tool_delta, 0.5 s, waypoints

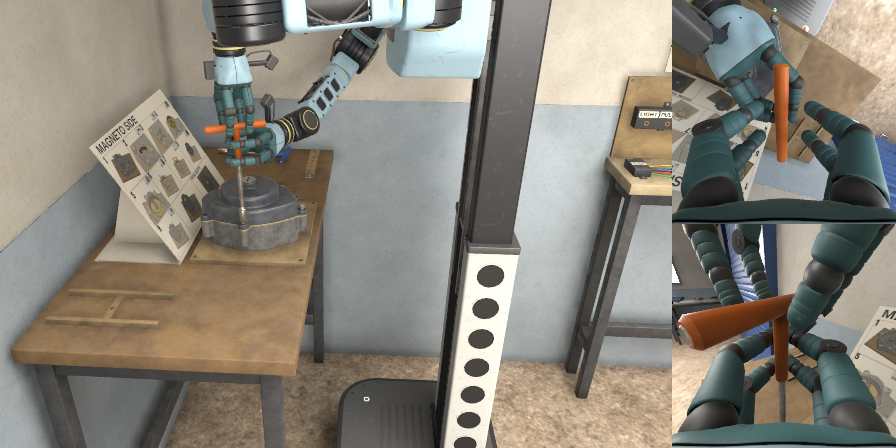R -204 428 1093, -57 -1 -82, -82 -1 57, 0, tips 18 -7 130, 19 3 130, -19 4 131, -19 -6 131. L -194 372 1101, 0 100 -1, 38 -1 -93, 41, tips 19 28 131, 19 -29 131, -19 -29 131, -19 28 131. Base. Camera 1520, 0 47 88, 100 0 0

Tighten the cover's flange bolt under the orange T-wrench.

Rt500500500i500498499m500497499r500505498 L500500475500500453499t500500500i500501500m500500500r500500500 B500500500
